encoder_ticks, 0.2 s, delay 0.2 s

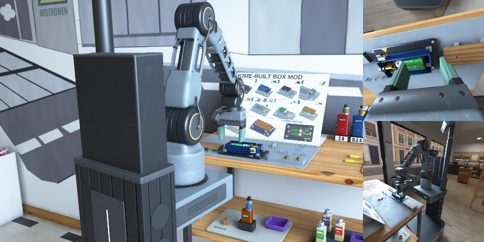R joints -8 12 127 0 41 -2, 404 47 912, -1 0 -100, -18 98 0, 69. Torso joints 468. Base. Camera -756 -711 1281, 74 64 -21, 65 -76 -3
1960,2186,3493,2047,2517,2021,69,468,0,0,2048

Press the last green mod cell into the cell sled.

1948,2189,3516,2052,2451,2027,69,468,0,0,2048
